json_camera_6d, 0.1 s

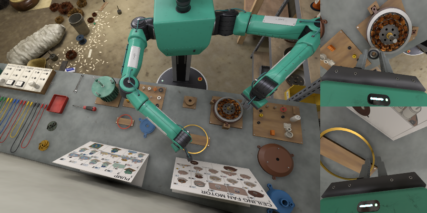R 128 236 951, 11 37 92, -83 54 -12, 18. L 483 -8 880, 11 38 92, -54 -75 38, 33. Base. Camera 1810, -12 -38 -92
{"right": {"position": [0.128, 0.236, 0.951], "rotation": [0.543, 0.754, -0.369, -0.833, 0.541, -0.120], "gripper": 0.018}, "left": {"position": [0.483, -0.008, 0.880], "rotation": [-0.835, 0.537, -0.122, -0.539, -0.751, 0.381], "gripper": 0.033}, "base": [0.000, 0.000, 0.000]}

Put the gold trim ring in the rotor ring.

{"right": {"position": [0.128, 0.236, 0.951], "rotation": [0.543, 0.754, -0.369, -0.833, 0.540, -0.120], "gripper": 0.018}, "left": {"position": [0.439, -0.023, 0.883], "rotation": [-0.835, 0.536, -0.123, -0.539, -0.754, 0.376], "gripper": 0.000}, "base": [0.000, 0.000, 0.000]}
